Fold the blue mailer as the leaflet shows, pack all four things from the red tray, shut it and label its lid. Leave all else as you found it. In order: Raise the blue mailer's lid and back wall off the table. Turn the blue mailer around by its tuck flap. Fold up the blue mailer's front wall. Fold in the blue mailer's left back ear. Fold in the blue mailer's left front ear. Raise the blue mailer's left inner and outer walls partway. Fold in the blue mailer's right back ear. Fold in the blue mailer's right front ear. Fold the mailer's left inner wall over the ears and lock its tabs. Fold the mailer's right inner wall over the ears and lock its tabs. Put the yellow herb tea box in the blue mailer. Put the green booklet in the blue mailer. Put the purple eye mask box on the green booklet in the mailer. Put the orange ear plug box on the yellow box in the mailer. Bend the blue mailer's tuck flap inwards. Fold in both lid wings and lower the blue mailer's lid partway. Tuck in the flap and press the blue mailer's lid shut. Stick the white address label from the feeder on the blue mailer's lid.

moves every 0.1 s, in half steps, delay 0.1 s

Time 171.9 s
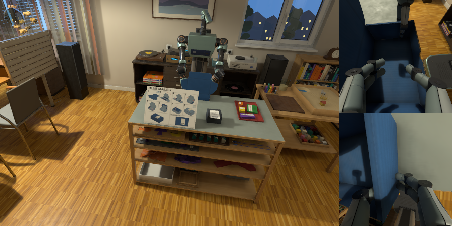C533 R555733720531593481408535518005t500484644i512507645m488507644e547699807 L594717707435576510527511596043t500531646i512470647m488471647e646691777

R539498445 L595462478
R538498449498498499500 L595466478
R533500456 L595468480
R524498466 L595468480
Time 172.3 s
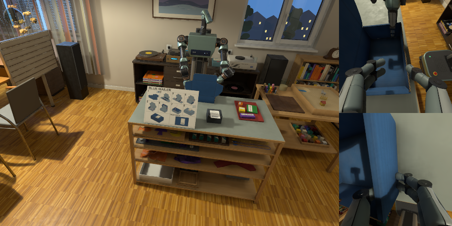C533 R564733708532593482408535517005t500484645i512506645m488507644e550691797 L614709702435575510527510596043t500531645i512470647m488471647e661687772

R514498483 L597472479
L595474478
R499498502 L597478479
L590482481
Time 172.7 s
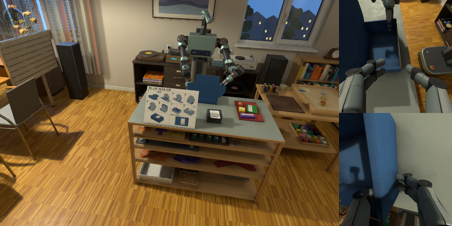C533 R567733703532593481408535517005t500484645i512506645m488507644e551686794 L635703697435575510527510596043t500531645i512470647m488471647e673680768

L554490490
L518496497
hold
hold
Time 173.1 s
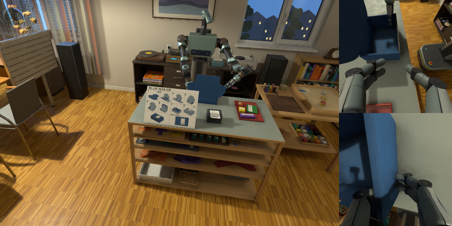C533 R567733703532593481408535517005t500484645i512506645m488507644e551686794 L648701694435575511528510596043t500531645i512470647m488471647e679674766

hold
L499498504
R499498504 L496498505
R498498506
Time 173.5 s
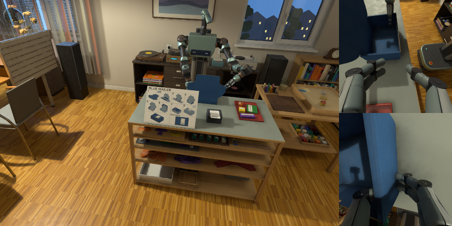C533 R567733703532593481408535517005t500484645i512506645m488507644e551686794 L648701694435575511527510596043t500531645i512470647m488471647e679674766

hold
hold
hold
Rt500510496i500492496m500493497 L538524527504486489500
Rt500501500i500499500m500499500 L576548550507472477500
